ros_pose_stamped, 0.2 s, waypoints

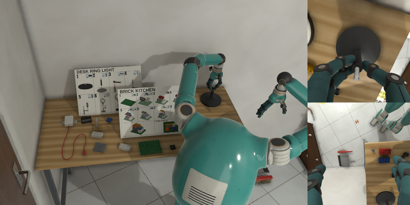R 396 -156 266, 1 -1 -100, -59 81 -1, 126, tips 0 -75 146, 12 74 147, -12 74 147. L 637 241 108, -2 0 -100, 75 -66 -1, 9, tips 0 13 146, 12 -15 146, -12 -12 147. Base. Camera -1008 -128 1416, 67 33 -67, 47 -88 3
right_pose: {position: {x: 0.3965, y: -0.1563, z: 0.2664}, orientation: {x: -0.312, y: 0.950, z: -0.007, w: 0.001}}
right_gripper: {position: 0.1261}
right_thumb: {thumb_x: 0.0000, thumb_y: -0.0749, thumb_z: 0.1456}
right_index: {index_x: 0.0115, index_y: 0.0736, index_z: 0.1467}
right_middle: {middle_x: -0.0115, middle_y: 0.0736, middle_z: 0.1467}
left_pose: {position: {x: 0.6368, y: 0.2415, z: 0.1078}, orientation: {x: -0.912, y: -0.410, z: 0.009, w: 0.002}}
left_gripper: {position: 0.0094}
left_thumb: {thumb_x: 0.0000, thumb_y: 0.0134, thumb_z: 0.1456}
left_index: {index_x: 0.0115, index_y: -0.0147, index_z: 0.1464}
left_middle: {middle_x: -0.0115, middle_y: -0.0116, middle_z: 0.1473}
base: {forward: 0.0000, left: 0.0000, turn_left: 0.000}

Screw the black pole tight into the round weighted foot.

right_pose: {position: {x: 0.3966, y: -0.1564, z: 0.2663}, orientation: {x: -0.312, y: 0.950, z: -0.007, w: 0.001}}
left_pose: {position: {x: 0.6369, y: 0.2410, z: 0.1072}, orientation: {x: -0.933, y: -0.360, z: 0.009, w: 0.002}}
left_gripper: {position: 0.0000}
left_thumb: {thumb_x: 0.0000, thumb_y: -0.0047, thumb_z: 0.1366}
left_index: {index_x: 0.0115, index_y: 0.0003, index_z: 0.1404}
left_middle: {middle_x: -0.0115, middle_y: 0.0024, middle_z: 0.1403}
base: {forward: -0.0001, left: 0.0002, turn_left: 0.000}
